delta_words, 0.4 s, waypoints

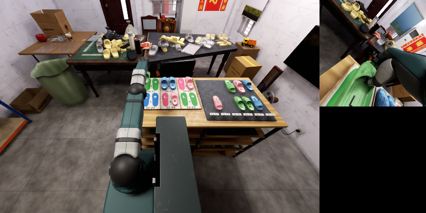R -125 622 932, 6 99 16, -7 -15 99, 40, tips 16 18 124, 21 73 126, 4 72 126. Base. Head -90 50. Camera 746, 0 77 64, 100 0 0

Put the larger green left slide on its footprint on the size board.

R down 29 away 5 tipaway 1 ccw 1 tipright 1 close 15t499509499i499491499m500494498 B500500500
